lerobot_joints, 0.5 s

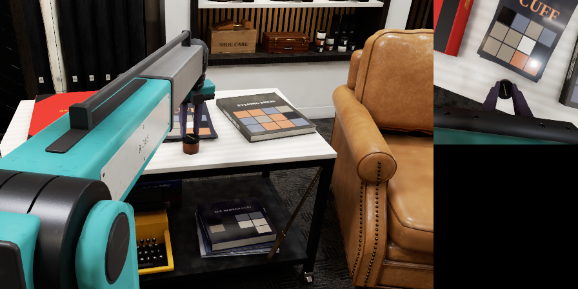R joints -70 84 353 5 -78 -35, 338 851 676, -3 13 -99, 97 24 0, 32. Torso joints 508. Camera 152 -311 1282, 20 85 -48, 98 -21 3
{"j1.pos": -69.9, "j2.pos": 84.3, "j3.pos": 352.8, "j4.pos": 4.6, "j5.pos": -77.8, "j6.pos": -34.8, "grip.pos": 25, "t1.pos": 508.3}

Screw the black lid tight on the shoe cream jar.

{"j1.pos": -70.0, "j2.pos": 83.3, "j3.pos": 354.6, "j4.pos": 4.2, "j5.pos": -76.6, "j6.pos": -31.9, "grip.pos": 25, "t1.pos": 508.1}
